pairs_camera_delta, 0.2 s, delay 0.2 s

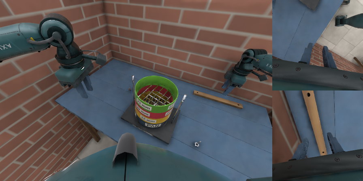R 511 -4 615, 0 70 71, -44 64 -63, 52. L -185 4 402, -1 70 72, -20 70 -68, 28. Base. Head -4 46. Camera 532, 0 -70 -72

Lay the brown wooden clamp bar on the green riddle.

R: position x=-2 y=+9 z=+11 rotation rx=+0.2 ry=+0.0 rz=-0.2 | L: position x=+0 y=+0 z=+0 | base forward=+0 left=+0 turn_left=+0.0 | head pan=+0.1 tilt=+0.0
